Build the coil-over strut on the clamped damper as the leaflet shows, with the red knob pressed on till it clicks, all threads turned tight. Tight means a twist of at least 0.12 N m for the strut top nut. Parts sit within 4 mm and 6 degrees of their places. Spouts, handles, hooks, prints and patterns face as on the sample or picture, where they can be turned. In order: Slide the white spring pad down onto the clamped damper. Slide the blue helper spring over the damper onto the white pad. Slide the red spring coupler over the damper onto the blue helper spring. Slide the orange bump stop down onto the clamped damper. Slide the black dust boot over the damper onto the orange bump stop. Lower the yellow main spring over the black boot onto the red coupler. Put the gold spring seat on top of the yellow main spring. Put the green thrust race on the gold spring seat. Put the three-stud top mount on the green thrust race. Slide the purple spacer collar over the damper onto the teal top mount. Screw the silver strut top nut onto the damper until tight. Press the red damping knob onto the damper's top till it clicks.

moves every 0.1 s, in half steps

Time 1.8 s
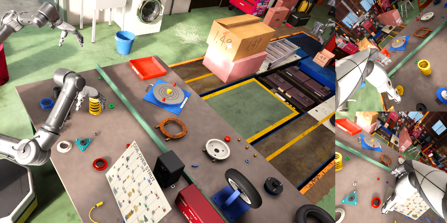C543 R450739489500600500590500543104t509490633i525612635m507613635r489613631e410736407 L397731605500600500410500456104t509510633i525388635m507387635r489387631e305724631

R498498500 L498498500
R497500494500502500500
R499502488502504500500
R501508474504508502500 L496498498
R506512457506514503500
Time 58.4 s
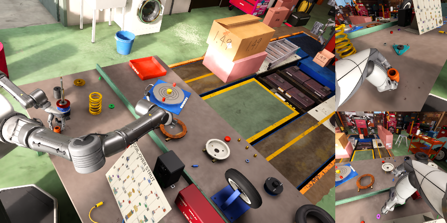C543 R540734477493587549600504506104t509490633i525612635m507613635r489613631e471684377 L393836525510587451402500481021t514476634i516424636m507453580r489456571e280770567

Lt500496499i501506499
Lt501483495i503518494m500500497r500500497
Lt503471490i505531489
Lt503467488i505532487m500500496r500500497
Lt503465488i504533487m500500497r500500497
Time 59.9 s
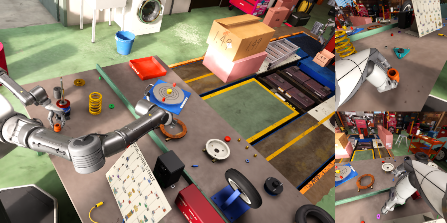C543 R540735477493587549600504506104t509490633i525612635m507613635r489613631e471684377 L394829526510587451402500481020t514474634i516426635m507452568r489454560e281766569

L511422511t504466488
L515406515t504466488
L516396517t504466488
L516392517t504466488
L514390517t504466488
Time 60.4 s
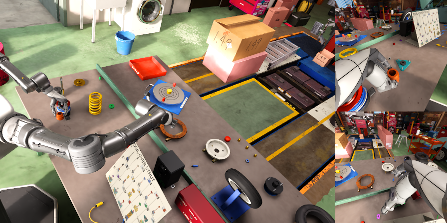C543 R540734477493587549600504506104t509490633i525612635m507613635r489613631e470684377 L398805530510587451402500481020t514474634i516426635m507452568r489454560e284747575

L512390519t504466488
L508390521t504466488e513392511
Re504502504 L506392523t504466488e507390505
L502392524t504466488
L497394528t504466488
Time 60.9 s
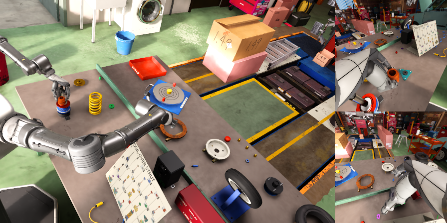C543 R540734477493587549600504506104t509490633i525612635m507613635r489613631e470684377 L401777536510587451402500481020t514474634i516426635m507452568r489454560e285721577

L491396535t504466488
L486404546t504466488
L481416556t504466488
L476434567t503466488
L473450573t503466488
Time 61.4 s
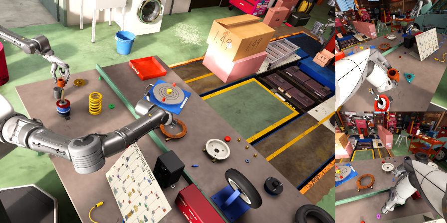C543 R540734477493587549600504506104t509490633i525612635m507613635r489613631e470684377 L397756550510587451402501481020t514474634i516426635m507452568r489454560e279706574

L471468575t503466488
L473482573t503466488
L476496563t503466488
L481504548t503466488
L487504531t503466488e502506502
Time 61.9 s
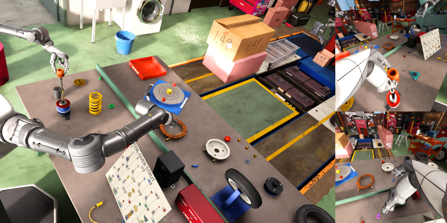C543 R540734477493587549600504506104t509490633i525612635m507613635r489613631e470684377 L392754566510586451402500481020t514474634i516426635m507452568r489454560e274709573

L492504519t503466488e504502502
L495500509t503466488
Lt503466488
L496500500t503466488
Lt503466488
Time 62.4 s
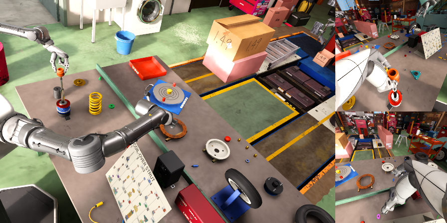C543 R540734477493587549600504506104t509490633i525612635m507613635r489613631e470684377 L391754568510587451402500481020t514474634i516426635m507452568r489454560e274709573

Lt503466488
Lt503466488
Lt503466488
L498498498t503466488
L498500498t503466488
L500504496t503466488
L499508494t503466488
L499512494t503466488
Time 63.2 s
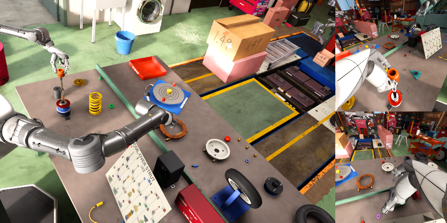C543 R540734477493587549600504506104t509490633i525612635m507613635r489613631e470684377 L392756568510587451402500481020t514474634i516426635m507452568r489454560e274709574

L498520496t503466488
L496536498t503466488
L496552498t503466488
L498572498t503466488e505532506
L498582498t503466488e511534507
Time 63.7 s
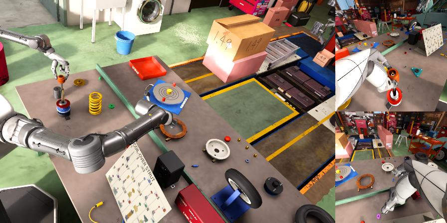C543 R540734477493587549600504506104t509490633i525612635m507613635r489613631e470684377 L392769567509586451402500481020t514474634i516426635m507452568r489454560e275714574

L496578498t503466488
L496564498t503466488
L496548498t503466488
L498538498t503466488
L498542500t503466488
